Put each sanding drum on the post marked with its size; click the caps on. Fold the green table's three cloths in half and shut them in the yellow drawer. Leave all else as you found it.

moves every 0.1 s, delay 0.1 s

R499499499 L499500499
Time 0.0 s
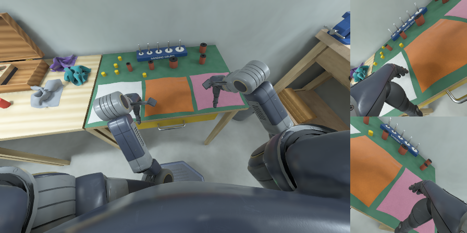C561 R546611341500600500486500599096t515488623i521606624m504606625r487607622l472604602e605606283 L461620326500600500513500401096t515512623i521394624m504394625r487393622l472396602e488623252 E492561

R499497499 L499497499
R499490499e500491500 L499490499e500491501
R500481499e500482500 L500482499e500482500
R500475499e500477502 L499476499e502477502
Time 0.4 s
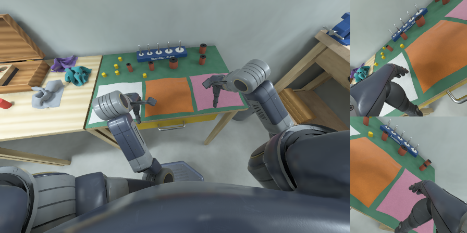C561 R546611341500600500486500599096t515488623i521606624m504606625r487607622l472604602e605607283 L461620326500600500513500401096t515512623i521394624m504394625r487393622l472396602e488624252 E492561

R499475498e500477503 L499475499e503477504
R499477499e500478502 L499477499e501478503
R499479499e500479501 L499479499e500480500
R499482499e500481498 L499482499e498481497
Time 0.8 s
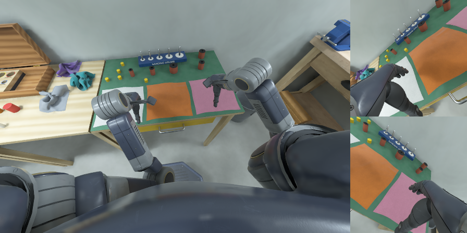C561 R547610341500600500486500599096t515488623i521606624m504606625r487607622l472604602e605606284 L461619326500600500513500401096t515512623i521394624m504394625r487393622l472396602e489623254 E492561

R499488499e499486495 L500489499e496486494
hold
L499499499
L499499499
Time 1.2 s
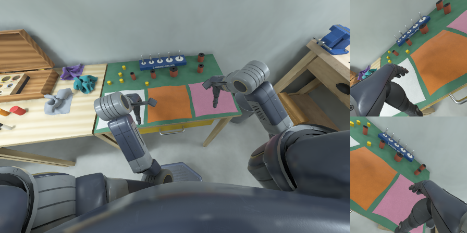C561 R546612342500600500486500599096t515488623i521606624m504606625r487607622l472604602e605606283 L461621326500600500513500401096t515512623i521394624m504394625r487393622l472396602e488623252 E492561

hold
hold
B502500500
B511498500
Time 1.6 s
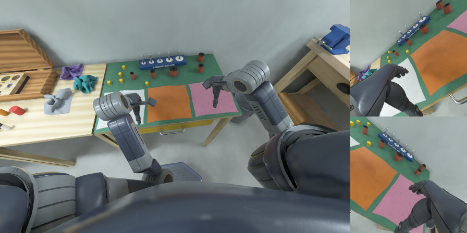C561 R546611341500600500486500599096t515488623i521606624m504606625r487607622l472604602e605606283 L461620326500600500513500401096t515512623i521394624m504394625r487393622l472396602e488623252 E492561

B523496500
B535494500
B545492500
B551491500
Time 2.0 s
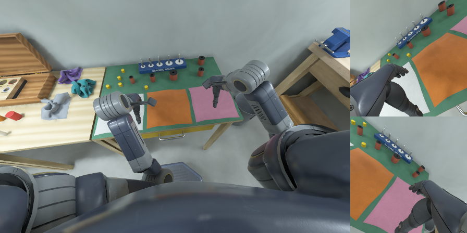C560 R546611342500600500486500599096t515488623i521606624m504606625r487607622l472604602e605606282 L461620327500600500513500401096t515512623i521394624m504394625r487393622l472396602e488623251 E492561

B552491500
B550492500
B545492500
B537494500
